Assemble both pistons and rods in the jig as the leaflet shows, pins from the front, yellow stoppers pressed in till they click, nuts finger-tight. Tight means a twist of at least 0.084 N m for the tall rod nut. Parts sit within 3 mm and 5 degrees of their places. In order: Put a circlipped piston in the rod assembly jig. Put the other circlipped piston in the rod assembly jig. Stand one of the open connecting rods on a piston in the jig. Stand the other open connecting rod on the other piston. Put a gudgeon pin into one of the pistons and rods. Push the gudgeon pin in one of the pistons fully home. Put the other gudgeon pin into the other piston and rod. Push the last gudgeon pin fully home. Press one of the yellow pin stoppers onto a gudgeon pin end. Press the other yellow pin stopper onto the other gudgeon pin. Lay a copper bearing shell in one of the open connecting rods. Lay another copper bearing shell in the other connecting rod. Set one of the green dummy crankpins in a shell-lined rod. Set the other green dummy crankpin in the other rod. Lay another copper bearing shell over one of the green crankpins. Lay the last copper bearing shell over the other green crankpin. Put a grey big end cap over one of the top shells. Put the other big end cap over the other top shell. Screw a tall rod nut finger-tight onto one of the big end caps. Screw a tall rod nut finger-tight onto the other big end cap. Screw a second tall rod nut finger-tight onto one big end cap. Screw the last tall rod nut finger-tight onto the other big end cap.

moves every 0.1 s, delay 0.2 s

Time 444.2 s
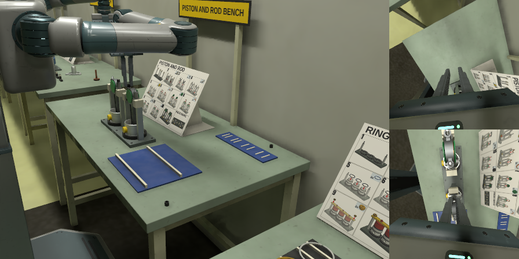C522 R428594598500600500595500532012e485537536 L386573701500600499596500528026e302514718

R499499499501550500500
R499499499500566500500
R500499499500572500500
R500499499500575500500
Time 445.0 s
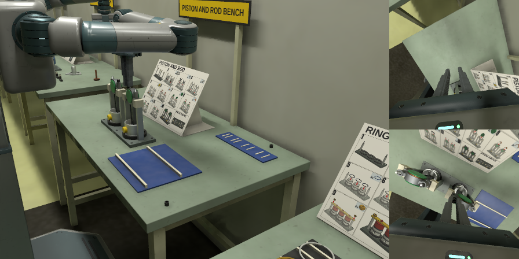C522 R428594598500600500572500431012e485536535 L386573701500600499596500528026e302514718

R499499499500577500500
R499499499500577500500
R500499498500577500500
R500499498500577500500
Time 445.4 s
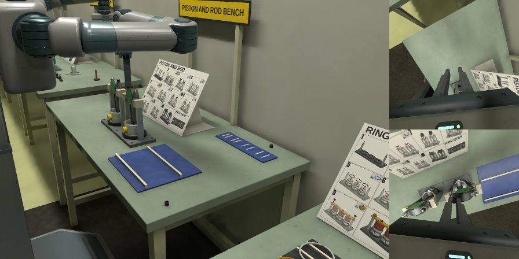C522 R428594598500600500490500400012e485534535 L386573701500600499596500528026e302515718

R500499498500576500500
R500499498500576500500
R499500499500576500500
R499500499500577500500
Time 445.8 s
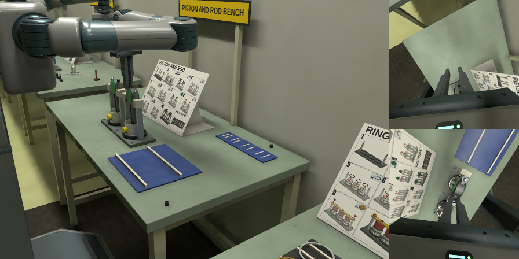C522 R428594598500600500428500430012e485533535 L386573701500600499596500528026e302515718

R499500499500577500500
R500499498500577500500
R500499498501576500500
R500499498501576499500e500492499
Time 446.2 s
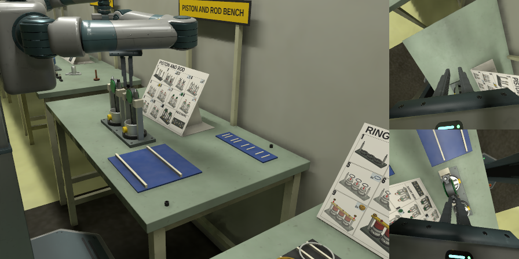C522 R428595598500600500401500514012e485532535 L386573701500600499596500528026e302515718

R500499498500576499500
R500500498500577500500
R499500499500577500500
R500500499500577500500
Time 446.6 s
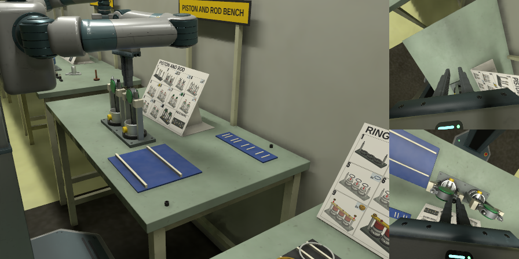C522 R428595598500600500433500574012e485530535 L386573701500600499596500528026e302515717

R500500498500568500500
R500499498500547500500
R500499498501526500500
hold
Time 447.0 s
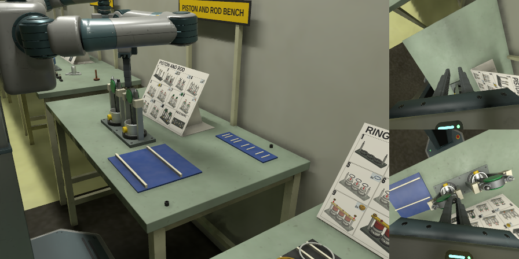C522 R428595598500600500510500599012e485529535 L386573701500600499596500528026e302515718

hold
hold
hold
hold
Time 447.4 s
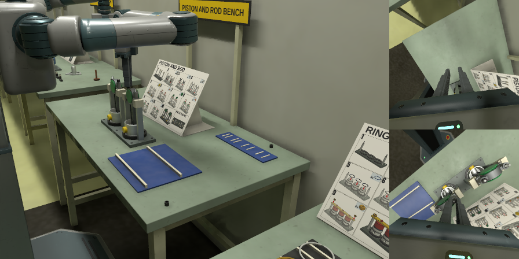C522 R428595598500600500519500598012e485529534 L386573701500600499596500528026e302515717

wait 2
R499500499500500499515
R499500499500500499509
hold
R500499498500500500500
R500499498500491500500
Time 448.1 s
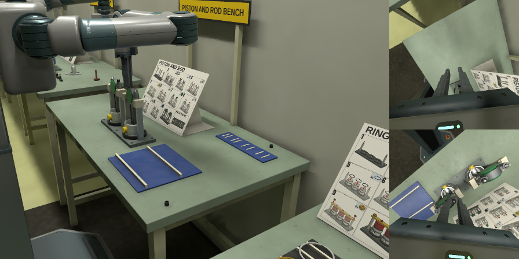C522 R428595598500600500519500598021e485528535 L386573701500600499596500528026e302515717

R500499498500470500500
R500499498500448500500
R500499498500433500500
R500499499500426500500
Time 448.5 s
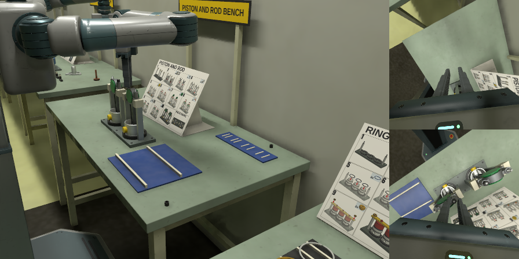C522 R428595598500600500504500600021e485529535 L386573701500600499596500528026e302515717

R499500499500423500500
R499500499500421499500e500503501
R499500498500421499500
R499499498500421499500
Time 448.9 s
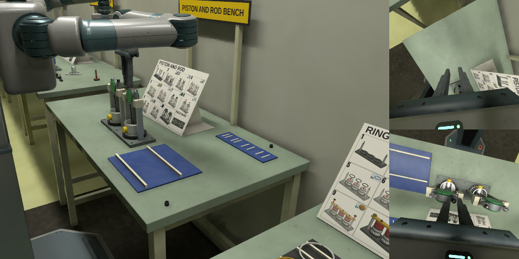C522 R428595598500600500434500575021e485531535 L386573701500600499596500528026e302515717

R499499498499421499500
R500499499499421500500
R500499499500421500500
R500499499500421500500
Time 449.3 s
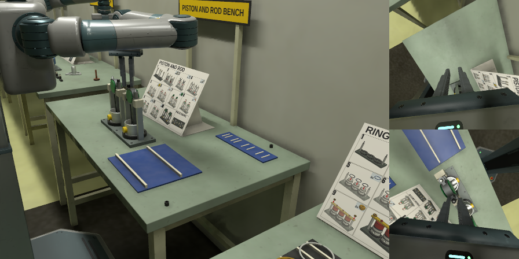C522 R428595598500600500400500491021e485532535 L386573701500600499596500528026e302515717

R500499498500421500500
R499500498500421499500
R499500498500421499500
R499500498500421499500
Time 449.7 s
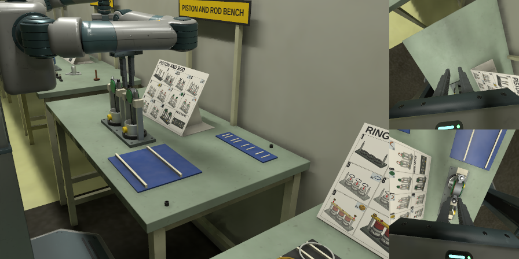C522 R428595598500600500440500420021e485534535 L386573701500600499596500528026e302515717

R500499498500421500500
R500499499500422500500e501502498
R500499499500422500500
R500499499500421500500
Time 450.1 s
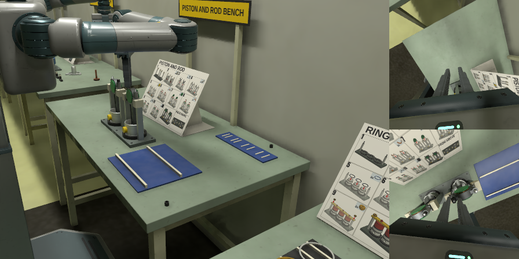C522 R428595598500600500518500402021e485535535 L386573701500600499596500528026e302515717

R500499499500421500500
R499499498500421500500
R499499498500421500500
R499500498500421500500
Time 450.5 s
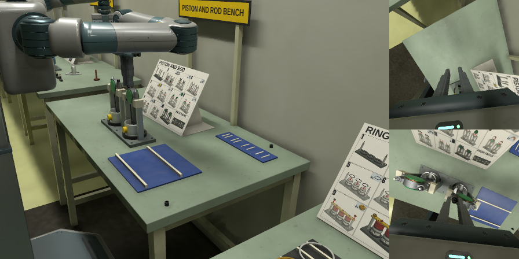C522 R428595598500600500585500447021e485536536 L386573701500600499596500528026e302515717

R500500498500426500500
R500500499500447500500
R500499499501469500500
hold
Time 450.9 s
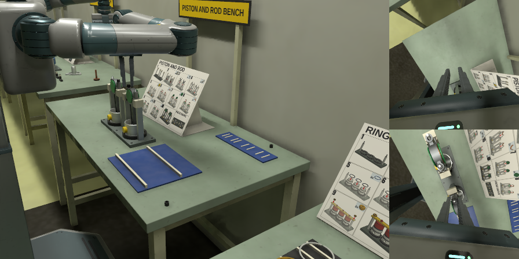C522 R428595598500600500599500515021e485537536 L386573701500600499596500528026e302515718

hold
hold
hold
R499499498500500500479
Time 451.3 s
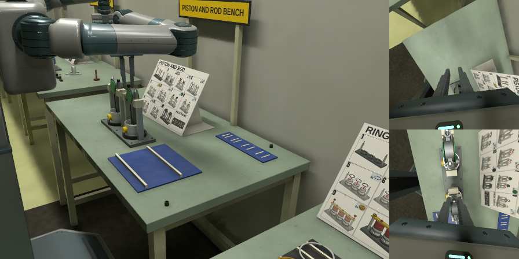C522 R428595598500600500595500532021e485538535 L386573701500600499596500528026e302515718

hold
hold
hold
R500499499500505500500
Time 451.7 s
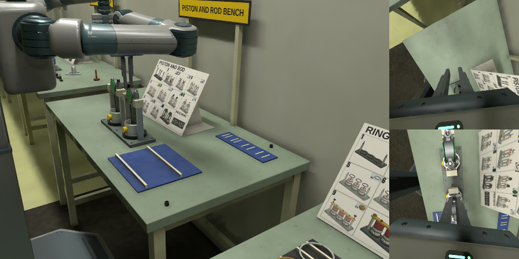C522 R428595598500600500595500532012e485538535 L386573701500600499596500528026e302515718

R500499499500525500500
R500499499500547500500
R500500498500564500500
R500500498500573500500e499494501
R500500498500576500500
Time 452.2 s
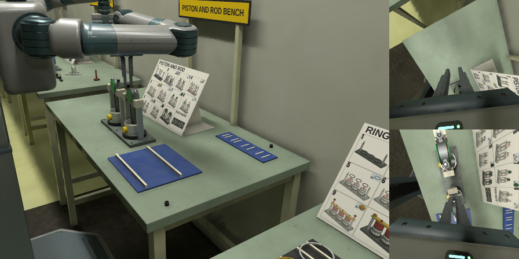C522 R428595598500600500599500514012e485538535 L386573701500600499596500528026e302515718

R500500498500577500500
R500500498500577500500
R499500498500578500500
R499500499500578500500
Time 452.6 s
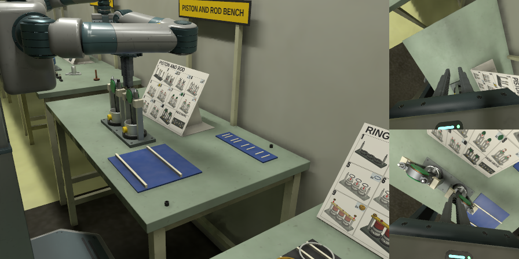C522 R428595598500600500580500441012e485536535 L385573701500600499596500528026e302515718

R499500499500578500500
R500500499500578500500
R500500498500578500500
R500499498500577500500
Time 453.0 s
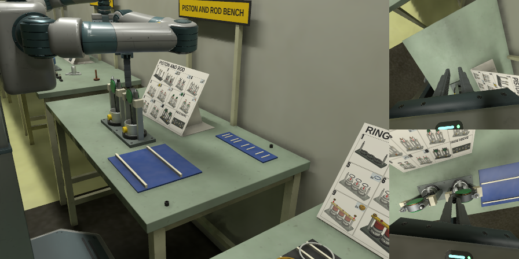C522 R428595598500600500512500401012e485535535 L386573701500600499596500528026e302515718

R500499498500577500500
R500500498500577500500e499493501
R500500498500578500500
R499500498500578500500
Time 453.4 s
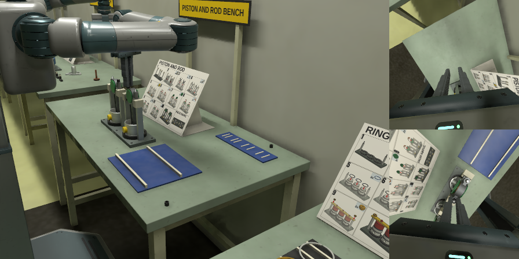C522 R428595598500600500428500430012e485534535 L386573701500600499596500528026e302515718

R499500499500578500500
R500500499500578500500
R500500499500573500500
R500500498500553500500
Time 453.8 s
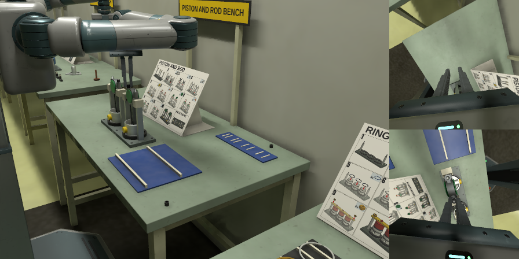C522 R428595598500600500400500495012e485532535 L386573701500600499596500528026e302515717

hold
hold
hold
hold
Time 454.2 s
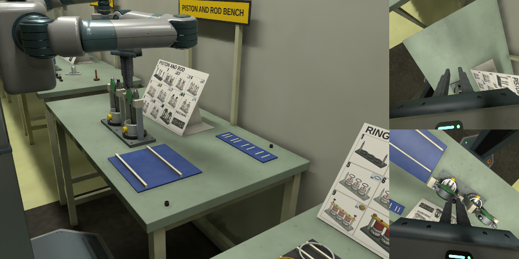C522 R428595598500600500416500555012e485531535 L386573701500600499596500528026e302515718

hold
hold
R500499499500509500500
R500499499500518500500
R500499498500525500500
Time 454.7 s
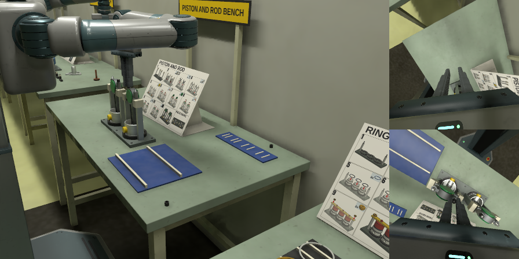C522 R428595598500600500418500558012e485531535 L386573701500600499596500528026e302515718

R499499498500528500500
R499499498500529500500
R499499498500529500500
R499499498500524500500
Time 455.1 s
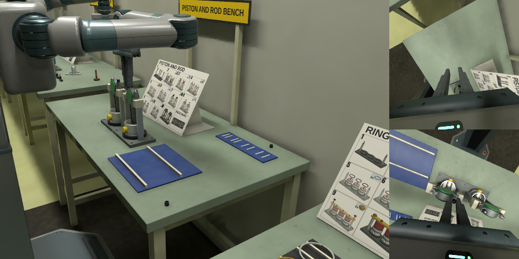C522 R428595598500600500432500573012e485531535 L386573701500600499596500528026e302515718

R499499498500499500500
hold
hold
hold
